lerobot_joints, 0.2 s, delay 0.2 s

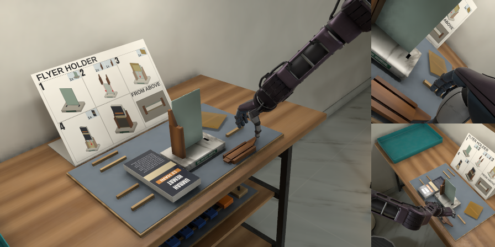R joints 33 70 -80 80 10 -36 99, 409 -488 79, 0 -12 -99, 84 -54 6, 56, tips 12 5 105, 18 73 105, 3 74 105, -11 74 102, -23 76 91. Torso joints 866. Base. Camera 204 427 634, 35 -80 -49, -93 -36 -8
{"j1.pos": 32.7, "j2.pos": 69.6, "j3.pos": -80.3, "j4.pos": 80.3, "j5.pos": 10.0, "j6.pos": -36.4, "j7.pos": 99.1, "grip.pos": 69, "thumb_x.pos": 12.3, "thumb_y.pos": 5.2, "thumb_z.pos": 104.6, "index_x.pos": 18.0, "index_y.pos": 73.2, "index_z.pos": 105.5, "middle_x.pos": 3.3, "middle_y.pos": 73.6, "middle_z.pos": 105.4, "ring_x.pos": -10.7, "ring_y.pos": 73.9, "ring_z.pos": 102.4, "little_x.pos": -23.4, "little_y.pos": 75.8, "little_z.pos": 91.3, "t1.pos": 865.8, "forward.pos": 0.0, "left.pos": 0.0, "turn_left.pos": 0.0}

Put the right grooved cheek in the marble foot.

{"j1.pos": 32.6, "j2.pos": 64.6, "j3.pos": -82.8, "j4.pos": 72.8, "j5.pos": 7.4, "j6.pos": -35.3, "j7.pos": 104.3, "grip.pos": 69, "thumb_x.pos": 12.2, "thumb_y.pos": 5.8, "thumb_z.pos": 104.5, "index_x.pos": 17.9, "index_y.pos": 72.7, "index_z.pos": 105.9, "middle_x.pos": 3.4, "middle_y.pos": 73.7, "middle_z.pos": 105.4, "ring_x.pos": -10.6, "ring_y.pos": 74.1, "ring_z.pos": 102.4, "little_x.pos": -22.7, "little_y.pos": 75.9, "little_z.pos": 91.3, "t1.pos": 865.5, "forward.pos": 0.1, "left.pos": -0.1, "turn_left.pos": 0.0}
